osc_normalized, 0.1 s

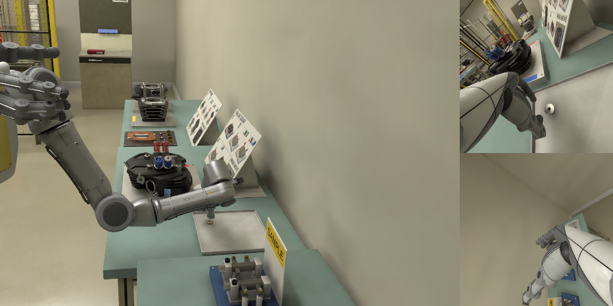R 528 -142 673, 67 74 -5, 66 -63 -40, 104, tips 9 -10 133, 25 112 135, 7 113 135, -11 113 131. L 399 642 50, 0 5 -100, 78 -63 -3, 18, tips 16 -26 122, 17 -75 123, 6 -47 80, -11 -43 71. Base. Camera 989 -608 790, -36 87 -35, 92 40 5

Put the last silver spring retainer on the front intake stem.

[0.000, 0.000, 0.000, 0.000, 0.000, 0.000, -1.00, 0.000, 0.000, 0.000, 0.000, 0.000, 0.000, 0.000, 0.000, 0.000, 0.000, 0.000, 0.000, 0.009, 0.024, -0.058, 0.000, 0.000, 0.000, 0.64, 0.000, 0.000, 0.000, 0.000, 0.000, 0.000, 0.000, 0.000, 0.000, 0.000, 0.000, 0.000, 0.000, 0.000, 0.000]
